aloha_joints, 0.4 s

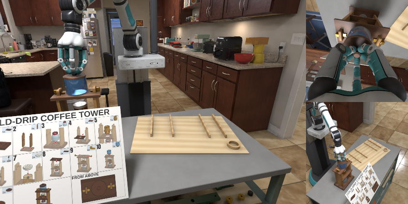R joints 29 26 90 0 52 -71, 606 -304 358, 19 -10 -98, 74 67 7, 16, tips 0 -16 146, 16 -5 147, 10 13 146, -10 13 147, -15 -5 147. Torso joints 776. Base. Camera 1380 -133 502, -91 19 -37, 21 98 -2
[0.510, 0.447, 1.570, 0.003, 0.907, -1.246, 0.10, 0.000, -0.016, 0.146, 0.016, -0.005, 0.147, 0.010, 0.013, 0.146, -0.010, 0.013, 0.147, -0.015, -0.005, 0.147, 0.776, 0.000, 0.000, 0.000]

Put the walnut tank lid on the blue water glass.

[0.510, 0.446, 1.572, 0.004, 0.905, -1.246, 0.19, 0.000, -0.024, 0.146, 0.024, -0.007, 0.147, 0.015, 0.020, 0.146, -0.015, 0.020, 0.147, -0.024, -0.008, 0.147, 0.776, 0.000, 0.000, 0.000]
